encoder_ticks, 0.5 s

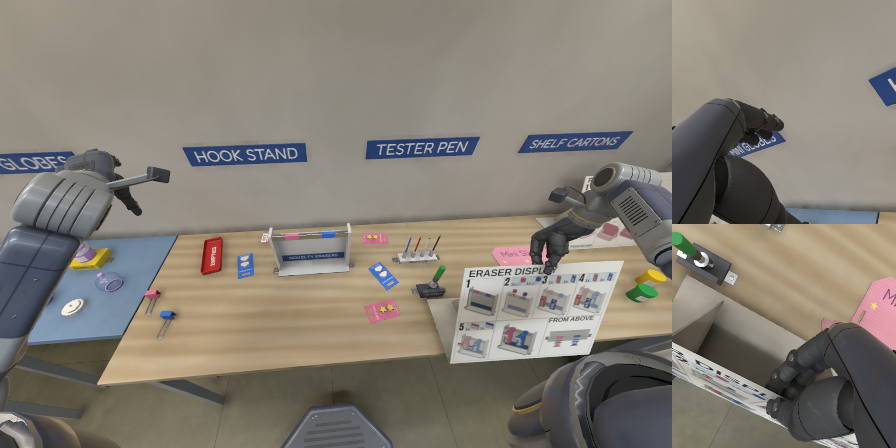R joints 70 87 -87 43 90 -99 -18, 390 -564 258, -68 20 -71, 72 -2 -69, 0, tips 16 40 124, 24 52 125, 6 53 125, -10 43 56, -22 42 51. L joints 68 69 -60 113 16 -82 50, 548 415 457, 50 32 -81, -69 -42 -59, 96, tips 15 12 123, 21 -106 124, 4 -106 125, -13 -107 122, -28 -104 102. Torso joints 702. Base. Camera 116 -8 745, 70 -6 -71, -8 -100 0
2843,3034,1058,2538,3074,927,1842,0,16,40,124,24,52,125,6,53,125,-10,43,56,-22,42,51,2827,2832,1364,3329,2233,1119,2613,96,15,12,123,21,-106,124,4,-106,125,-13,-107,122,-28,-104,102,702,0,0,2048

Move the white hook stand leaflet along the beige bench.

2834,3025,1056,2527,3067,934,1839,0,23,78,101,18,32,114,4,36,115,-10,42,56,-21,41,51,2826,2832,1364,3330,2233,1118,2614,96,15,12,123,21,-106,124,4,-106,125,-13,-107,122,-28,-104,102,702,0,0,2048
